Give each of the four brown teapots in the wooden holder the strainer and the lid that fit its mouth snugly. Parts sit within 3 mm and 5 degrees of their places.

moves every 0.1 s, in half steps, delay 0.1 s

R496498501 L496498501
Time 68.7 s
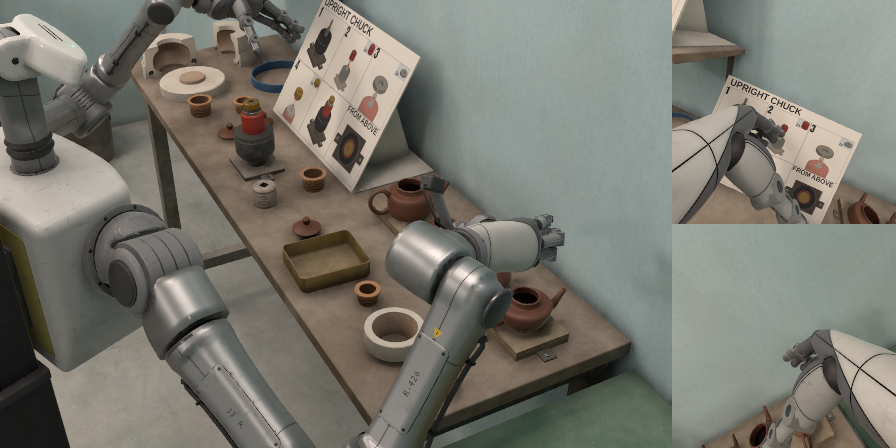C534 R549666491507543590600501491104t509490633i525612635m507613635r489613631e487717416 L466661653563559450442493419104t509510633i525388635m507387635r489387631e360698657

B498499495
B494497483
B488494468
B482492454
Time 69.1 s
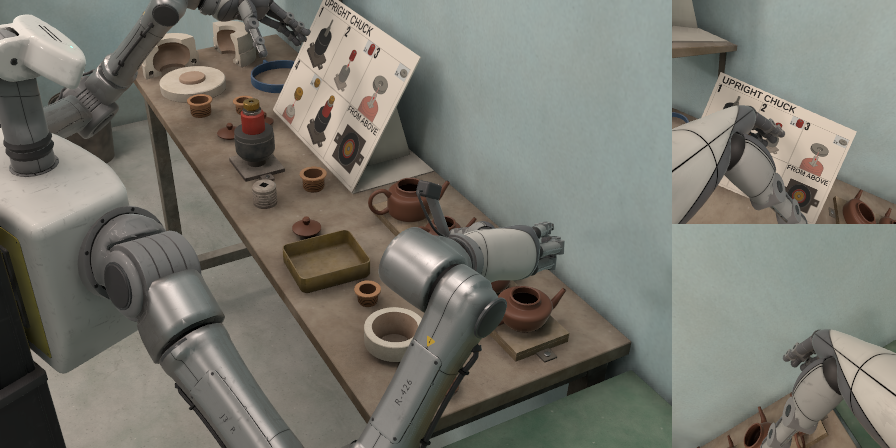C534 R548666484511544589599501488104t509490633i525612635m507613635r489613631e484717412 L471662649562559448439493421104t509510633i525388635m507387635r489387631e363698657

B478490442
B476489435
B474489432
B475489434
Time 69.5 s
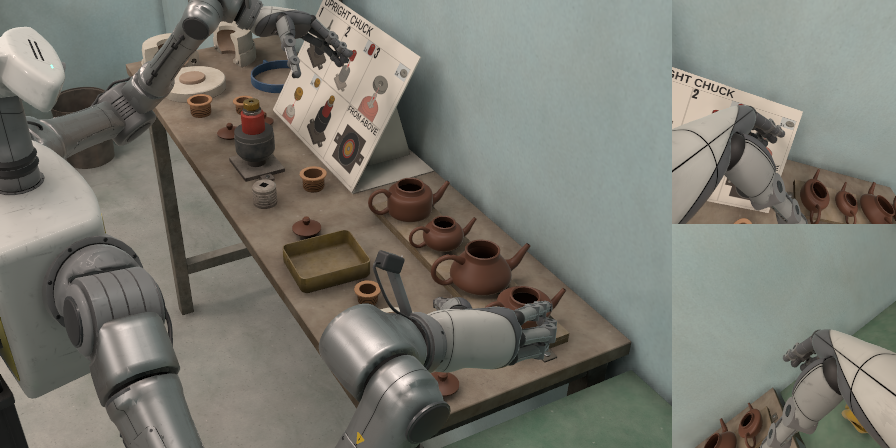C534 R537666442526543586595501470104t509490633i525612635m507613635r489613631e463718386 L490661618551559438426493433104t509510633i525388635m507387635r489387631e384698647

B477490440
R498496502 B481492450
B486494463
B492496478
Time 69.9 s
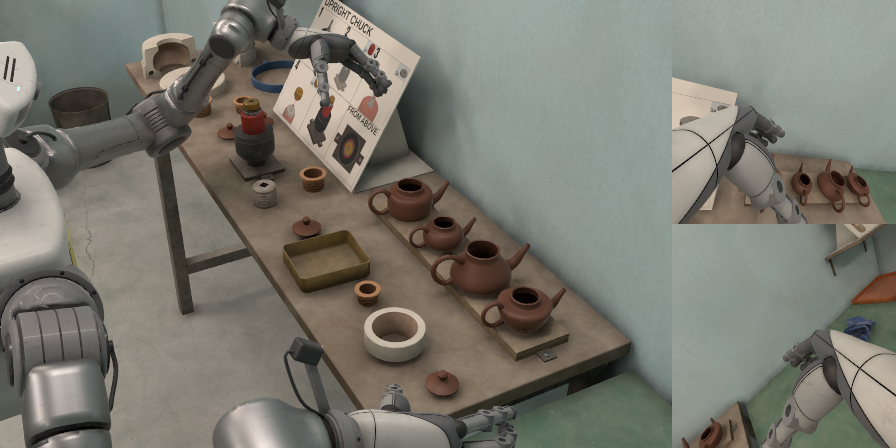C534 R519666406541543580589501454104t509490633i525612635m507613635r489613631e436717362 L503661588540559430416494446104t509510633i525388635m507387635r489387631e405698634

hold
R499498504 L498500502
hold
hold
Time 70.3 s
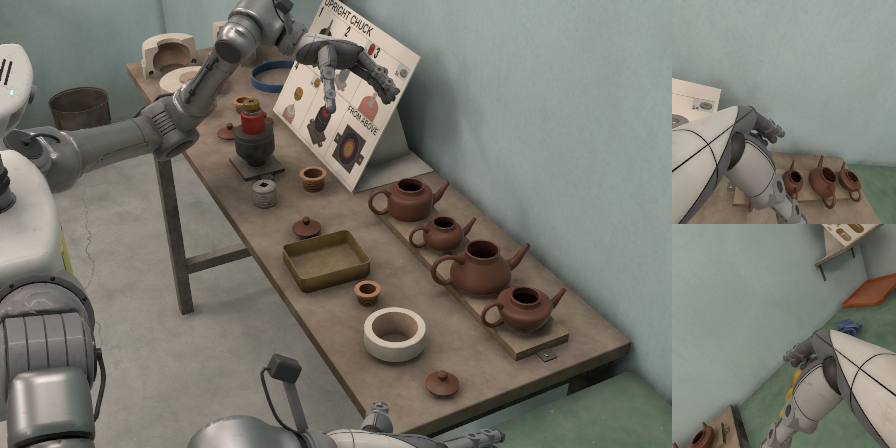C534 R517666402543544579588501452104t509490633i525612635m507613635r489613631e429717358 L505662584538559429415493448104t509510633i525388635m507387635r489387631e409698630

hold
hold
hold
hold
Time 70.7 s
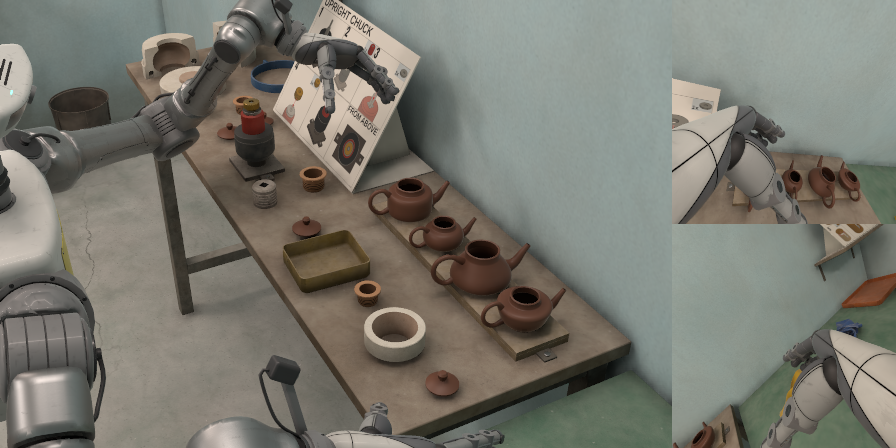C534 R517666402543543579588501452104t509490633i525612635m507613635r489613631e429717358 L505661584538559429415493448104t509510633i525388635m507387635r489387631e409698630

Ri499500500m500495500r500499500
Ri496500500m499469495r499481501
Ri494500500m499443473r499449488
Ri493500499m500444454r500434456
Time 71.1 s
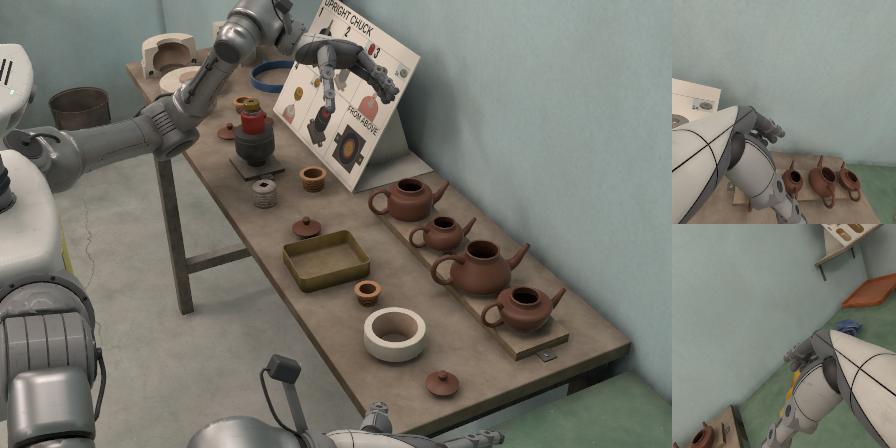C534 R517666402543543579588501452096t509490633i522612635m506592633r488601632e429717358 L505661584538559429415493448104t509510633i525388635m507387635r489387631e409698630

Rm501468453r501453446
Rm501490476r502482458
Rm501497492
Rm500500496r501499493
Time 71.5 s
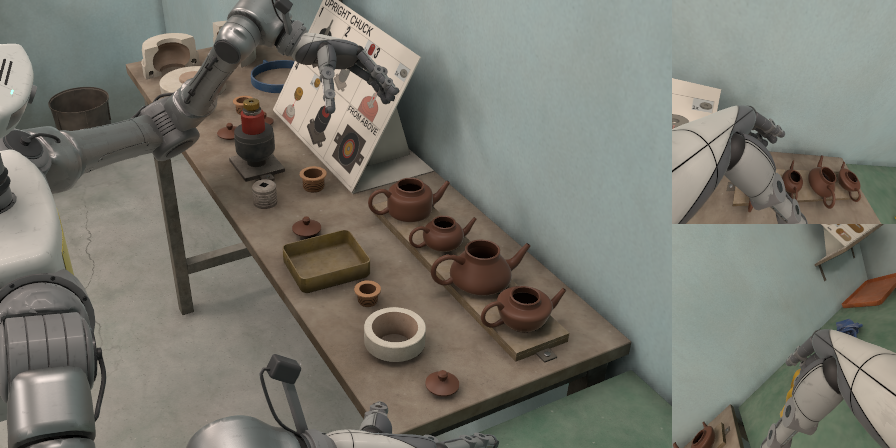C534 R517666402543543579588501452071t509490633i517608636m507547585r489543578e429717358 L505661584538559429415493448104t509510633i525388635m507387635r489387631e409698630

R496496503t501503501i500501500r500501495 L494498503
R496490523t501507501i500498500 L485494521
R495480550498498500500t502510501i500495500m500500499 L471490544500498500500
R493476576494492499500t502510500i500491500 L455492567502486500500
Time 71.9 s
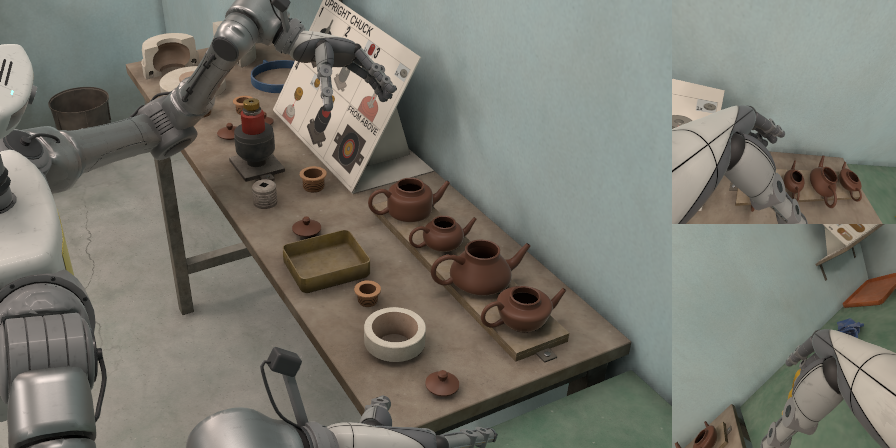C534 R517665404543543579588502452068t509493634i517607636m507547581r489544572e430717357 L504661585538559429415493448104t509510633i525388635m507387635r489387631e408698631

R492478595490486500500t502509500i500490500 L445498579502472502500
R494488603486484502500t502509500i500491500 L440502584502466502500
R496500602486482502500t500508500i500493500m500500499r500500499 L440506586502466502500
R498510604486482500500t500499500i500502500r500499500 L440510586505466503500
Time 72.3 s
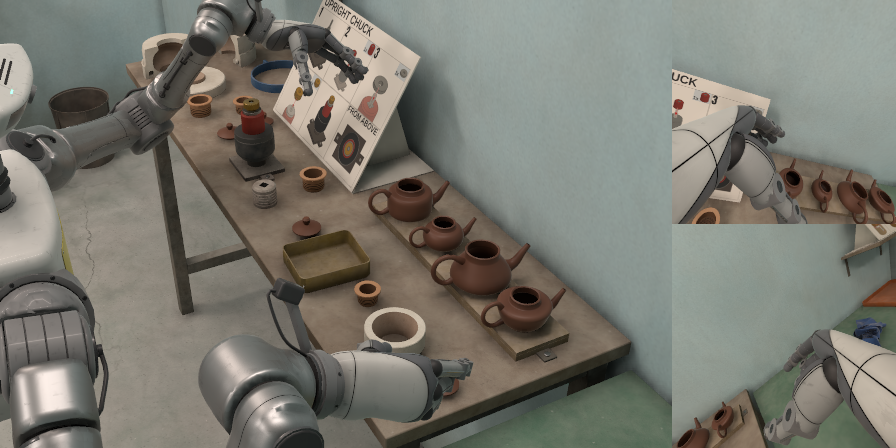C534 R516662426534551579592499461048t511507634i517594636m507547581r489544571e437707356 L492661604552560439427494432104t509510633i525388635m507387635r489387631e395698637

R498516604486482500500t500499500i499500500 L440514586505464503500
R495522600486482500500t500504500i500496500 L440516586503464504500
R493528599486482500500t501520498i501480498m500500498r500501498 L442516585503466504500
R493534599486482502500t500499500i500502500m500500501r500501500 L442518583504466501500
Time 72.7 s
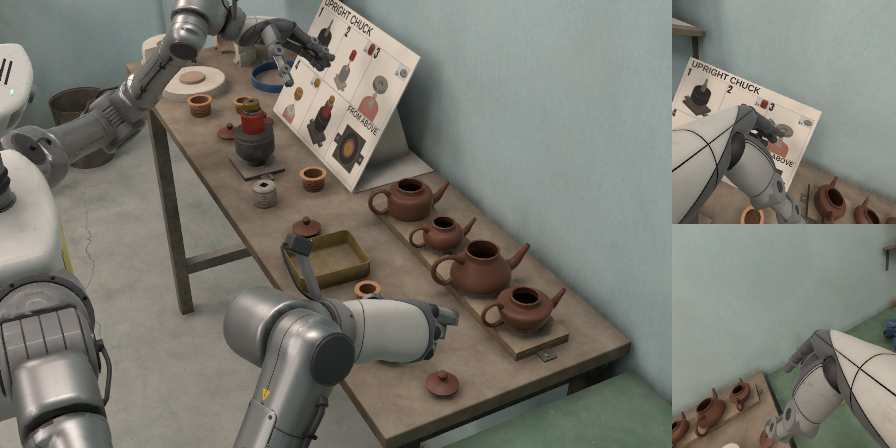C534 R515666446524559577596496473046t512508634i516593636m507547580r489543571e447695356 L482664622563563454445494416104t509510633i525388635m507387635r489387631e380699641

R495538598488480502500t500499500i500502500m500500501e548438518 L442520583504464501500
R495542596488480500500i499507500r500500501e551438526 L444522583503464504500
R492544595486482500500t500497500i500502500e558440530 L445524583503464504500
R490546591486482502500i500503500e569462545 L445526583505464503500
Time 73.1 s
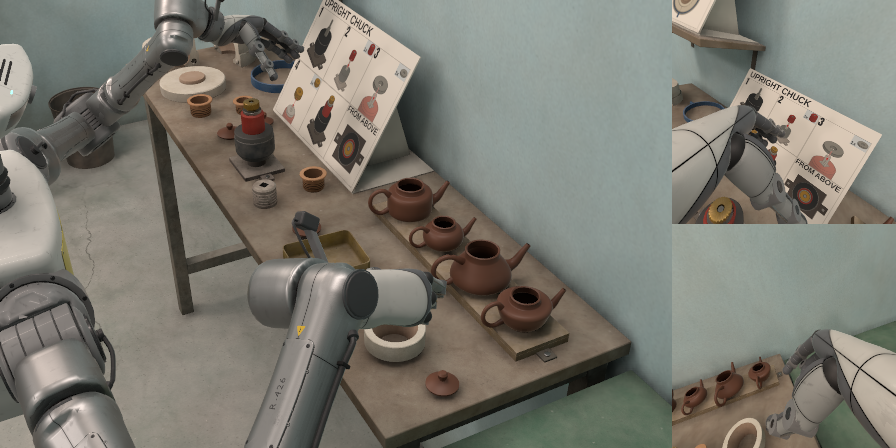C534 R514677470511568572599496489040t512512634i516590636m507547580r489544571e457681359 L468669643573565476472496404104t509510633i525388635m507387635r489387631e366701643

R491546589488482502500e580500561 L445528583504464501500
R492548591488482500500 L445532581502464502500
R490550593486482500500 L447532578503464504500
R488552592486482500500 L448534576505464503500
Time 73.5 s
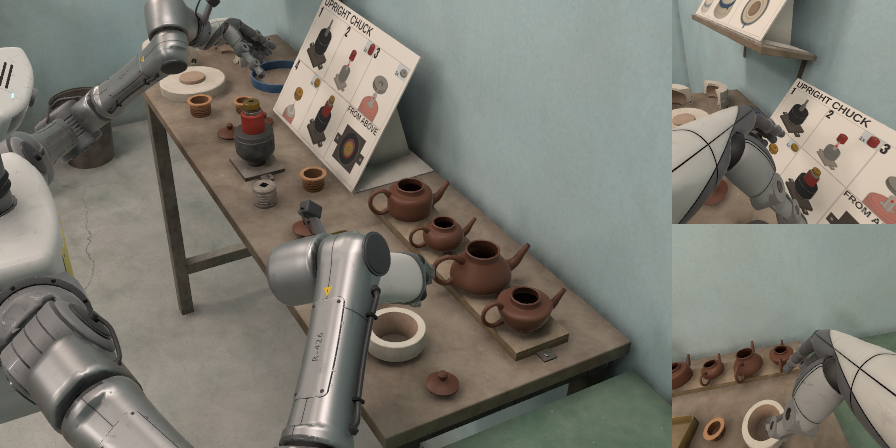C534 R512688490501575566600497503044t512510634i516593636m507547580r489544571e473679372 L457675662575566497499498400104t509510633i525388635m507387635r489387631e356704642

R487554590486482500500 L454538571504468501500
R487554590486482500500 L463536555502478502500
R487554590486482502500 L474532537
R488550579488484502500 L485518519
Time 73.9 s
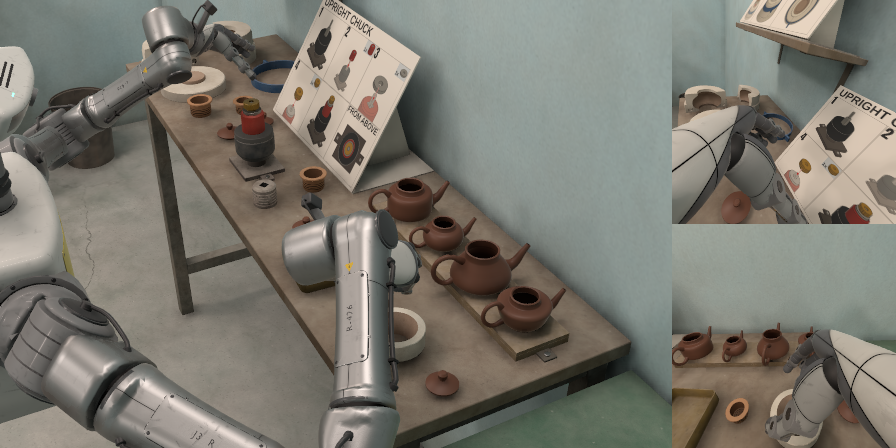C534 R509701510491582556599499517044t512510634i516593636m507547580r489544571e489687392 L448683677573567513518500402104t509510633i525388635m507387635r489387631e349708640

R488546569490488500500
R489534551
R491522532500498500500 L499498496
R496510513
